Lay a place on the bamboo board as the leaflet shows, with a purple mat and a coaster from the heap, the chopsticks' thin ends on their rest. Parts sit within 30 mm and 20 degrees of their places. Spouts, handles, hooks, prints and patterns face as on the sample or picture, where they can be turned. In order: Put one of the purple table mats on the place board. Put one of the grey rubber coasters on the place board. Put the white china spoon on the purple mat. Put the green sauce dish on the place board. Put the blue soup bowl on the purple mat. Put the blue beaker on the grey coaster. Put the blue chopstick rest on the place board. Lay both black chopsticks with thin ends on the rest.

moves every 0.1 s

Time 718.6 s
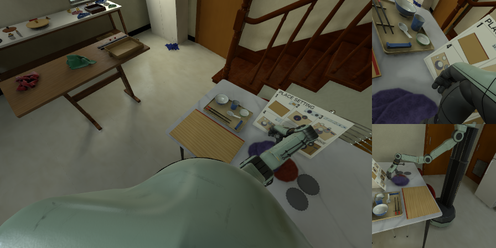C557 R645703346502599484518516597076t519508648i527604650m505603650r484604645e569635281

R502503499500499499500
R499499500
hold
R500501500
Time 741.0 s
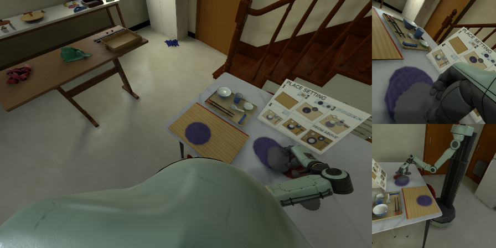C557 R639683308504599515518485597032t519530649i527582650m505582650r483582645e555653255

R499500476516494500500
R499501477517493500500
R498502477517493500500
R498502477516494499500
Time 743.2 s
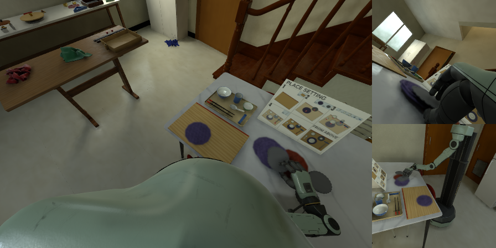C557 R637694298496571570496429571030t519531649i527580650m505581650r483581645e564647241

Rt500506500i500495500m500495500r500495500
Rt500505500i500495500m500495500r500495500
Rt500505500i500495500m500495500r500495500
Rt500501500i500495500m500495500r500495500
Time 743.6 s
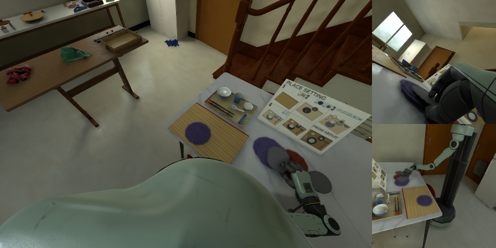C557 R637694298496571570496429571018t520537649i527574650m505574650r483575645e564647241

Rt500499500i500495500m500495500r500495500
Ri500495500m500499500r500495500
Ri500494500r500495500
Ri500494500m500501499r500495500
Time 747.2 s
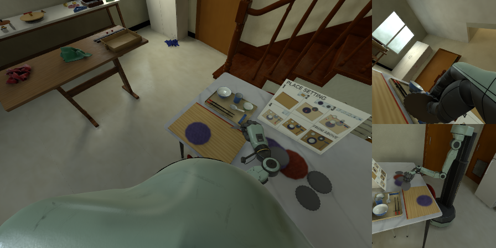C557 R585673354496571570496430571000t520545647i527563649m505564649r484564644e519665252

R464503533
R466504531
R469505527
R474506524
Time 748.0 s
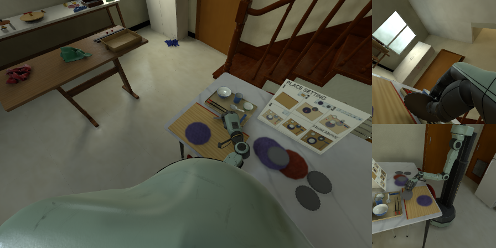C557 R563680374496571570496430571000t519545648i527563649m505564648r484564644e512666251

R500516490
R501516486
R501516486t500507498i500492497m501497498
R501518488
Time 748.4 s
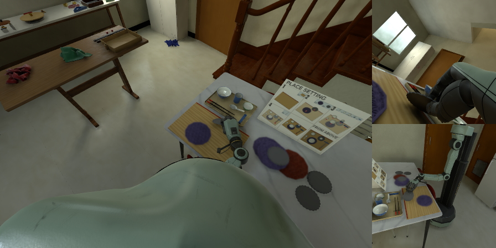C557 R563687369496571571496429571000t519544648i527563649m505564648r484563644e509666248

R501519491
R500514494t500509497m500498499r500500501
hold
hold
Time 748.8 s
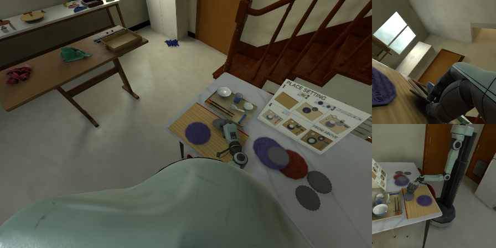C557 R563692366496570571496429570002t519542649i527562649m506564648r484563645e508666247

R500501501498500500500t501510497i499494498
R501501501496500500500t500505499i500497499m500499500
R501502500492499500500t500501500i501500500m500501500
R500503499487499499500t500499500i500501500r500501500
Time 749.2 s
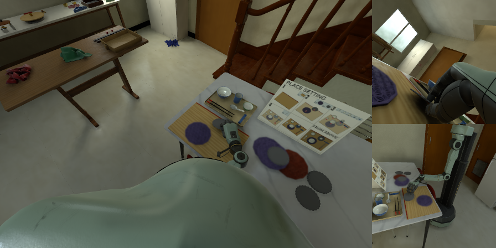C557 R564693366496574567496433574005t519540649i528563650m505564648r484563645e509666248

R500502497485500499500m500501500
R500500494484500499500t500502499i500500499m500501500r500502500
R501500492484500499500t500502499i500501500m500501500r500503500
R501499492485500499500t500500498i500506499m500505500r500507500
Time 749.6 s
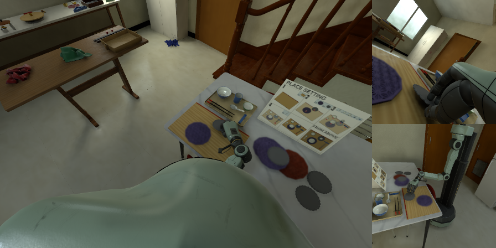C557 R564694363497587549495451587014t519534650i528567650m505568648r484565645e510666249

R500494492486500499500t500498498i500513499m500510500r500513500
R501488493487501500500t501494498i500518499m500515501r500514500
R502482497492503503500i500513500m500513501r500511501
R504478502496505506500t500496500i500505501m500505501
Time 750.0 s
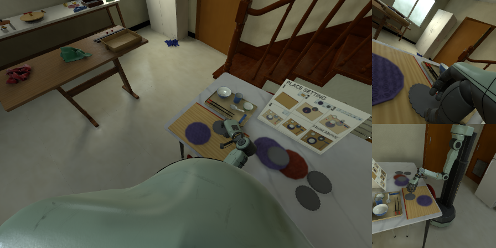C557 R564689359497594533498467594034t520530648i528583649m505582649r484580645e513666252

R508479509498508510500t500500501i500498501
R512485515499510513500t500502501r500501500
R515491519499511514500m500499500
R515494519499511513500
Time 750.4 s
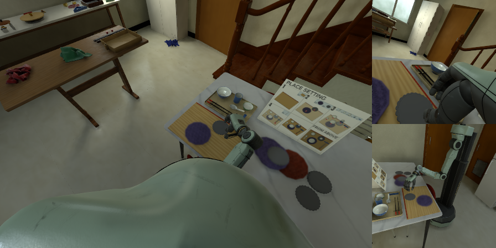C557 R568682365484593532517471594033t520530649i528582650m505582650r484582646e520664259

R509497512499507508500
R502499503
hold
hold
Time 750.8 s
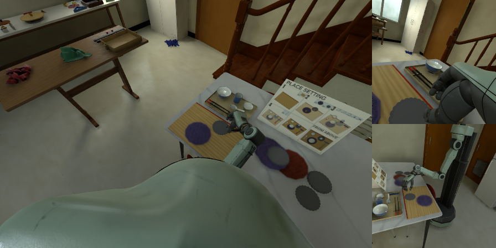C557 R571682368479592532525473593032t520530649i528582650m505582650r484582646e522663262

R500500500
Rt499496501i499507502m500495498r500499499
Rt499483503i497521503m501481484r501486491
Rt499468501i494533501m502472463r502472472
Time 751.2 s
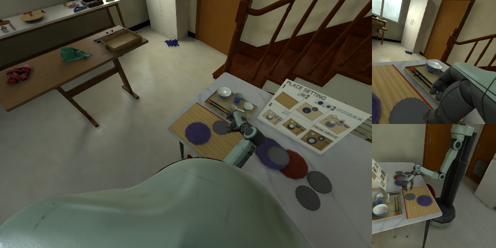C557 R571682368479592532525473593038t519525650i527590652m506575645r484578643e522663262

Rt501466498i494532497m502478450r503468450
Rt501472496i495523495m502490459r503481446
Rm501497480
Rm500499493r500500488
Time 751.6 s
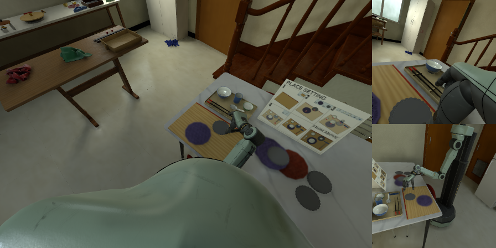C557 R571682368479592532525473593079t520488648i520620650m508552593r487548584e522663262

Rm500500496r500501496
Rm500501497
R502500502500500501500t500502501i500498501
R509502512500503504500t500505501i500495500
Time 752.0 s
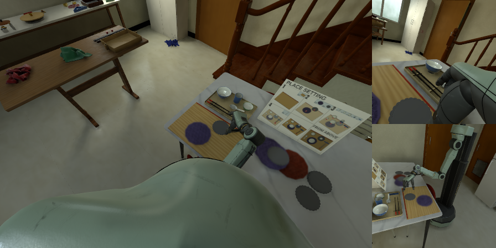C557 R571682368479592532525473593081t520487647i520621650m508552590r487549580e523663262

R518503522499506508500t500509501i500492500
R524505530499508511500t500511501i500490500
R527505534499510512500t500510501i500490500
R529505536499511512500t500507499i500490500
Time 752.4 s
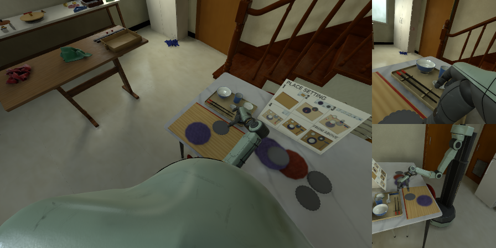C557 R580684381468589534539480590062t520499650i520609650m508553590r487549580e532659272

R529505536499511512500t499505499i499489500
R528505536499511512500t499507499i499489500
R527505535499511512500t500509500i500490500
R525506532499511511500t500510500i500495500
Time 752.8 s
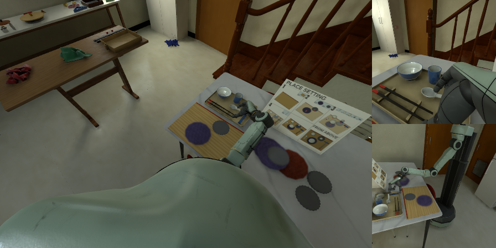C557 R592686397457582538556491582048t519507649i519596650m508553590r487549580e545649286

R521506528499510509500t500511500i500497500
R515507524499507507500t500500499i500498500
R509507519500505505500t501503500i501493500m500500498r500500498
R505505511500504502500t500501500i500499500m499500500r500500499
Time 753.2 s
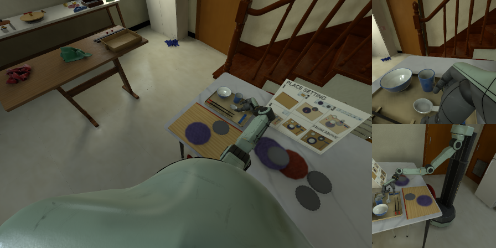C557 R599688408451576542565500576040t520513648i520592650m508553589r487549580e553639296

Rt500506500m500500501
Rt500501500i500501500m500500501
Rt500503500i500501500r500500501
R499502501t500502500
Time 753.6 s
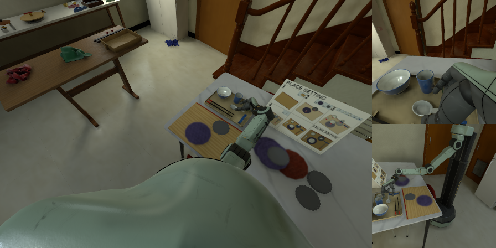C557 R600689409451576543566500575036t520517649i520592650m508552590r487549579e553638296

R495508504
R492513507
R491515508
R491513507
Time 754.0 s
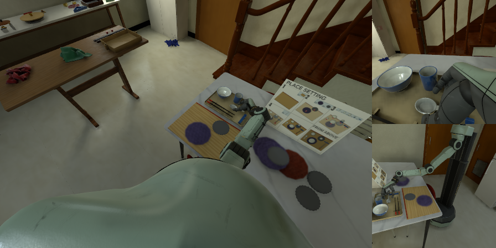C557 R597694411451576543566500575034t520519649i520592650m508552590r487549580e552637298

R493510506
R495508504
R497505502
hold
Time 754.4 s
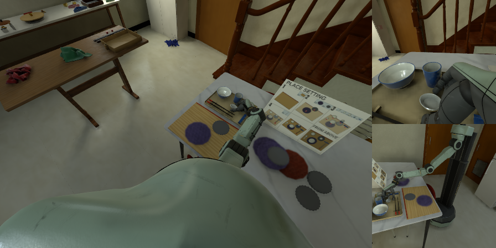C557 R595697413452576543566500575034t520519649i520592650m508552590r487549580e551637299

hold
Rr499500500
hold
hold
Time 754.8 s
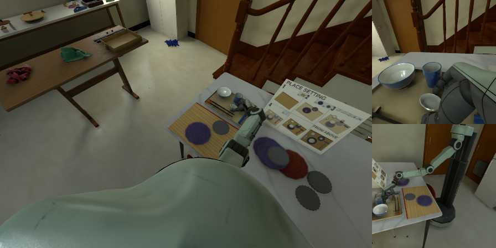C557 R595697413452576543566500575034t519519649i520592650m508552590r486548580e551637299

hold
Rr501500500
Rt500501500i500499500
R500500500t500505500i500495500
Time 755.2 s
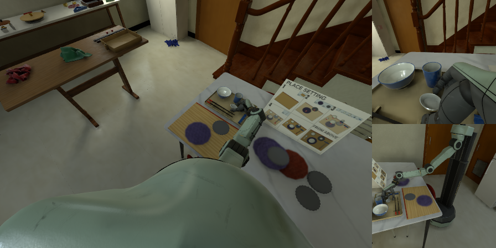C557 R595697413452576543566500575034t519519649i520592650m508552590r487549580e551637299

hold
Ri500495500
Rt500504500i500495500
Ri500495500
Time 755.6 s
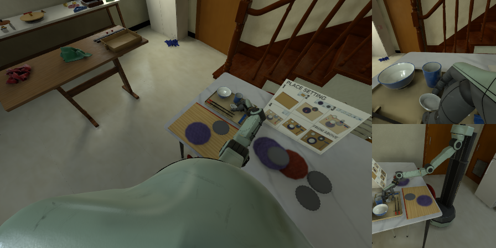C557 R595697413452576543566500575026t520524649i520587650m508552590r487549580e551637299

Rt500504500i500495500
Rt500504500i500494500
Rt500504500i500494500
Ri500495499
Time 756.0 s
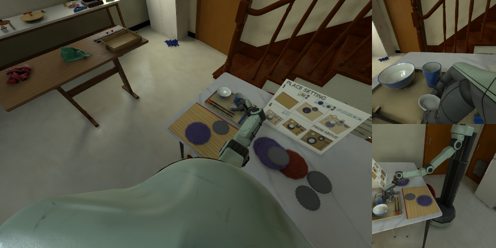C557 R595697413452576543566500575021t520527649i520582651m508552590r487549580e551637299

Rt500509498i501491497m500500497r500500497
Rt501514497i502486496m500500496r500500496
hold
R502495498t501515497i502487497m500500496r500500496
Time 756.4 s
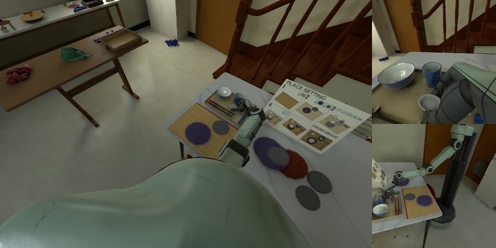C557 R595697413452576543566500575020t519528649i520581650m508553586r487549576e551637299

R504490496m500500496
R505486495m500500496r500500497
R505484495t502515497m500500496r500500497
R503484494
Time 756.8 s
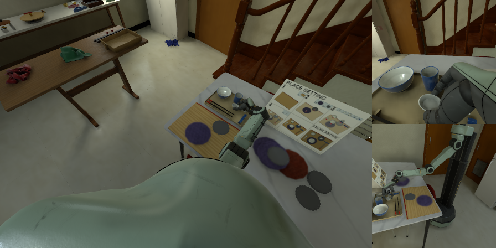C557 R597692411452576543566500575020t519528649i520581650m508553581r487549573e551638297

R499487493m500500496r500501497
R498493495
Rm500501497r500501497
hold
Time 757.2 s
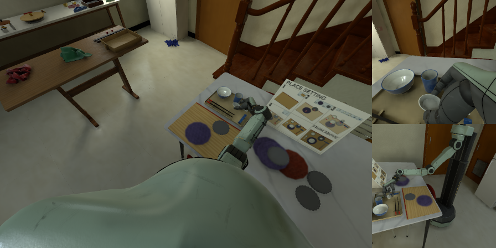C557 R596688409452576543566500575020t519528649i520581650m508553577r487550569e550640295

Rm500501498r499501498
R499500500
R489500498500504500500
R477500494500509500500
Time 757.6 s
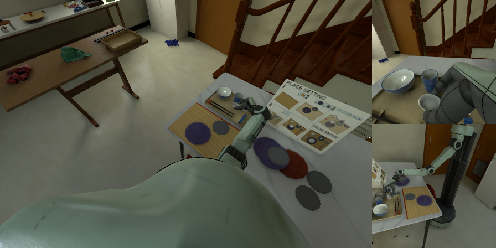C557 R594688409453576544568500573020t519528649i520581650m508554575r486551567e548642294

R469500492500513500500
R464500491500515500500
R461502490500516500500
R460502490500517500500
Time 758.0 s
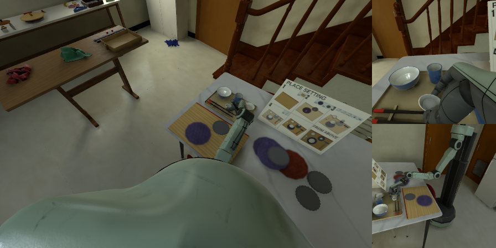C557 R580689405464577553583500556020t519528649i520581650m508554575r486551567e531655283

R461501491500517500500
R461502491500517500500
R461502491500517500500
R459502491500517501500
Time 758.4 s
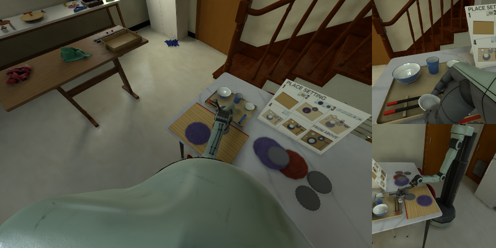C557 R564689401480576561595500532020t519528649i520581650m508554575r486551567e517661274

R458502491500517501500
R459503492499517500500
R459503492499518500500
R458502492499518500500
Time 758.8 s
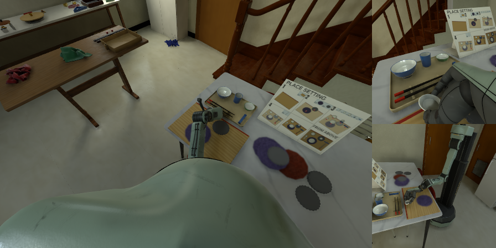C557 R546690397497576565600500505020t519528649i520581650m508554575r486551567e508663271

R459502492499517500500
R459502492499518500500
R458503492499518501500
R458503493499518501500
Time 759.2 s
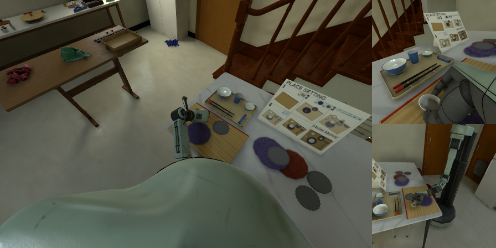C557 R528690393515576564597500477020t519528649i520581650m508554575r486551567e501661276

R459503492499518500500t503515497r500501500
R458503492499517500500
R459504493498517501500
R463505493498516501500
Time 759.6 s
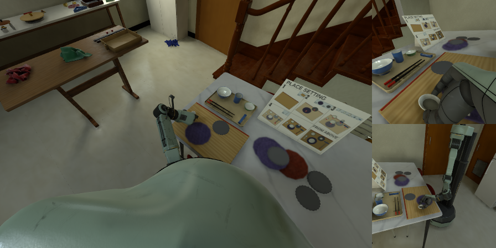C557 R511691390531576557588500452020t520528649i520581650m508554575r486551567e491656287

R468506494499514501500
R475508496499511501500
R483509497498509501500
R492510499
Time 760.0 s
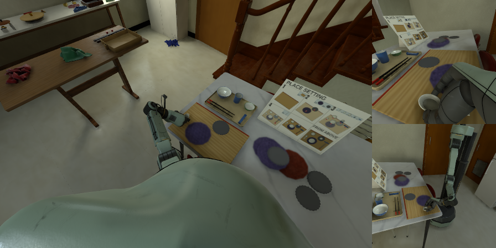C557 R501694387541576551577500437020t520528649i520581650m508554575r486552567e484649296

R497509500
hold
hold
hold
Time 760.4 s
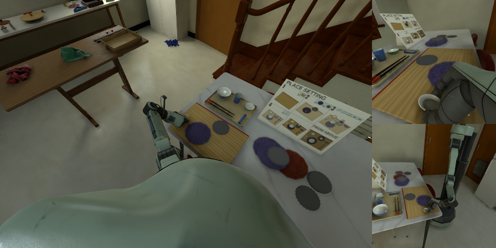C557 R500697387541576550577500436020t520528649i520581650m508554575r486552567e483649297

hold
Rt501510498i501492498
Rt500502500i500498500
Rt500499500i500501500
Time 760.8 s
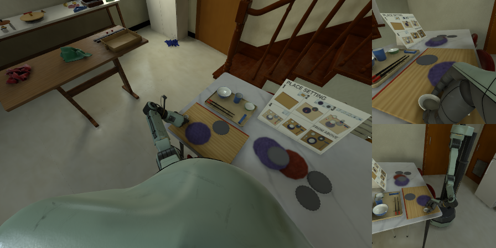C557 R500697387541577549577500436021t520528649i520581650m508554575r486552567e483649297

R500500500500499500500
Rt500499500
R500500500500499500500t500499500i500501500
R500499500t500496500i500504500
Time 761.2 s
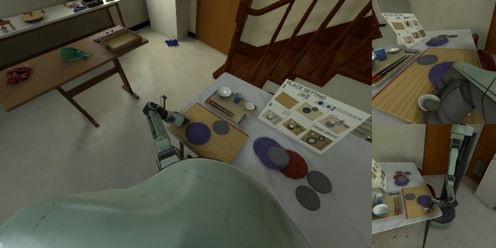C557 R500697387540577550578500437023t520526649i520583650m508554575r486552567e483649296

R500498499500499500500t500493500i500509500m500499505r500498504
R499492498500498499500t499495500i499508500m500499507r500499506
R499486496499497499500t499498500m500501508r500499506
R502484496497493498500m500500507r500499507
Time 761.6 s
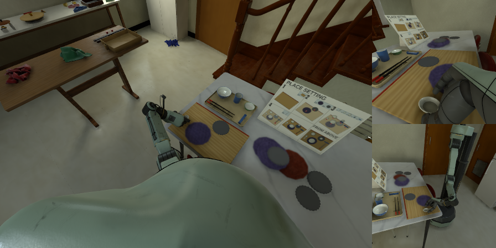C557 R499693386539577551580499440033t520520649i519591650m508553582r486550573e484651294

R508485497495489496500m500500506r500499506
R514487499495488496500m500499505r501499505
R517491501495488496500
R519494502495487495500m500500502
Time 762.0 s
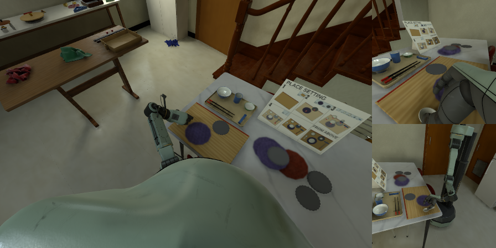C557 R504688386534579551589490455032t519520649i519592650m508553589r487549579e488655288

R518496503496488496500
R511498502498493498500
hold
R500500500500500499500
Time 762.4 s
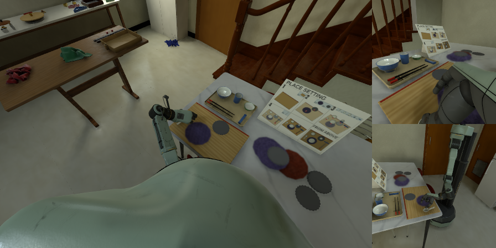C557 R509687387531580551593486466033t519520649i519592650m508553589r487549579e491657284

hold
hold
Rt500497500i501505501m499500505
Rt500487502i501516502m499501523
